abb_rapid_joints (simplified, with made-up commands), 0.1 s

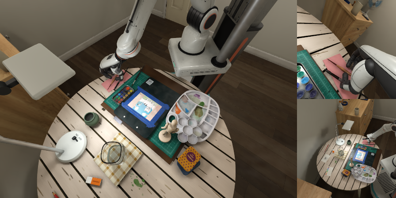R joints -25 22 126 -87 31 112, 570 140 4, 0 0 -100, 92 -40 0, 11, tips 25 43 155, 25 90 156, 9 61 106, -14 57 94, -30 56 85. Torso joints 429. Camera 402 651 596, -5 -50 -86, -99 10 0
MoveAbsJ [-24.6,21.7,126.3,-87.4,31.4,111.9], v10, fine, tool0;
g_MoveTo 11.0;
Set_thumb [24.6,43.2,154.8];
Set_index [25.1,89.6,156.2];
Set_middle [8.6,61.4,105.8];
Set_ring [-14.0,57.2,94.1];
Set_little [-29.9,55.7,84.6];
Set_torso [428.8];

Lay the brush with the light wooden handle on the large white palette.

MoveAbsJ [-24.5,21.8,126.3,-87.4,31.4,111.9], v10, fine, tool0;
g_MoveTo 11.1;
Set_thumb [24.6,43.1,154.8];
Set_index [24.8,89.9,155.8];
Set_middle [8.6,61.5,106.1];
Set_ring [-14.1,57.2,94.6];
Set_little [-30.2,55.7,84.0];
